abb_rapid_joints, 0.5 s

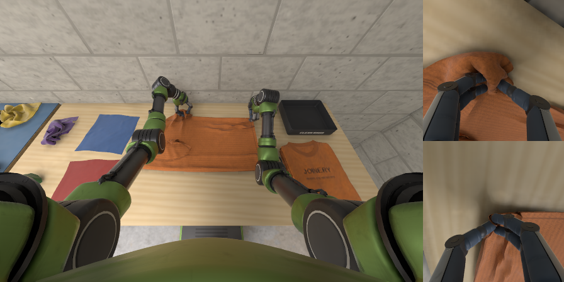R joints 5 29 87 11 -76 164, 691 -249 48, 0 0 -100, -98 -21 0, 0, tips 0 -5 141, 12 6 144, -12 7 144. L joints 4 49 47 44 -86 107, 749 172 30, -3 -10 -99, 32 -95 8, 14, tips 0 15 141, 12 -17 144, -12 -17 144. Torso joints 529. Base. Head 0 58. Camera 105 0 721, 53 0 -85, 0 -100 0
T_ROB_R: MoveAbsJ [4.6,28.8,86.5,10.8,-76.5,164.5], vmax, fine, tool0;
T_ROB_R: g_MoveTo 0.0;
T_ROB_R: Set_thumb [0.0,-4.6,141.0];
T_ROB_R: Set_index [11.5,5.7,144.0];
T_ROB_R: Set_middle [-11.5,6.9,144.1];
T_ROB_L: MoveAbsJ [3.6,49.0,46.5,44.0,-86.1,106.6], vmax, fine, tool0;
T_ROB_L: g_MoveTo 14.5;
T_ROB_L: Set_thumb [0.0,14.8,141.5];
T_ROB_L: Set_index [11.5,-16.7,144.0];
T_ROB_L: Set_middle [-11.5,-16.9,144.0];
Set_torso [529.4];
Set_base [0.0,0.0,0.0];
Set_head [0.0,58.0];

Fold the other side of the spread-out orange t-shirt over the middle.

T_ROB_R: Set_thumb [0.0,10.2,132.9];
T_ROB_R: Set_index [11.5,-6.9,138.0];
T_ROB_R: Set_middle [-11.5,-6.1,138.0];
T_ROB_L: MoveAbsJ [3.5,48.8,46.8,44.0,-86.1,106.8], vmax, fine, tool0;
T_ROB_L: g_MoveTo 4.3;
T_ROB_L: Set_thumb [0.0,11.3,142.3];
T_ROB_L: Set_index [11.5,-10.9,144.3];
T_ROB_L: Set_middle [-11.5,-11.9,144.0];
